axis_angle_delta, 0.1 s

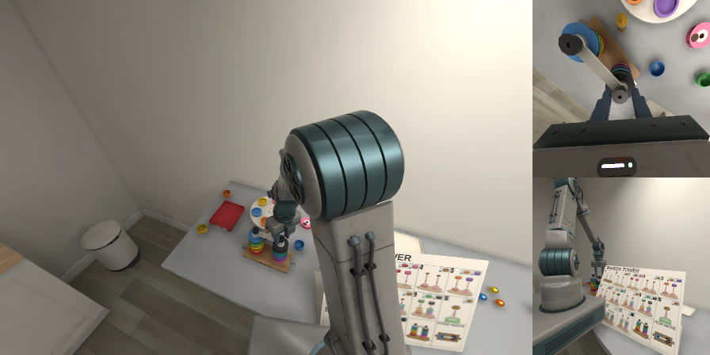R 405 160 164, -1 0 -100, 64 -77 -1, 34. Base. Camera 7 162 781, 75 10 -65, 13 -99 0

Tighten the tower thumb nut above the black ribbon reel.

position: 0.0 0.0 0.0; rotation: 0.02 0.00 1.00 17.5
base: 0.0 0.0 0.0
